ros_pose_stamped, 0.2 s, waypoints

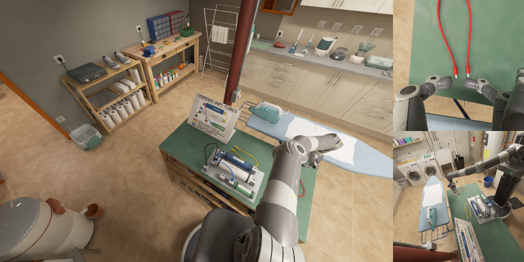R 691 -349 78, 0 5 -100, 2 100 5, 24, tips 0 -25 158, 30 125 157, 0 22 160, -30 122 159. Base. Camera 13 182 997, 61 21 -76, 33 -95 0
pose: {position: {x: 0.6908, y: -0.3487, z: 0.0778}, orientation: {x: 0.010, y: 1.000, z: 0.026, w: 0.001}}
gripper: {position: 0.0240}
thumb: {thumb_x: 0.0000, thumb_y: -0.0250, thumb_z: 0.1577}
index: {index_x: 0.0303, index_y: 0.1248, index_z: 0.1568}
middle: {middle_x: 0.0000, middle_y: 0.0223, middle_z: 0.1600}
ring: {ring_x: -0.0303, ring_y: 0.1220, ring_z: 0.1594}
base: {forward: 0.0000, left: 0.0000, turn_left: 0.000}

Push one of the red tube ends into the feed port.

pose: {position: {x: 0.6959, y: -0.3575, z: 0.0518}, orientation: {x: -0.061, y: 0.997, z: 0.014, w: 0.032}}
gripper: {position: 0.0234}
thumb: {thumb_x: 0.0000, thumb_y: -0.0249, thumb_z: 0.1578}
index: {index_x: 0.0303, index_y: 0.1256, index_z: 0.1566}
middle: {middle_x: 0.0000, middle_y: 0.0216, middle_z: 0.1596}
ring: {ring_x: -0.0303, ring_y: 0.1257, ring_z: 0.1558}
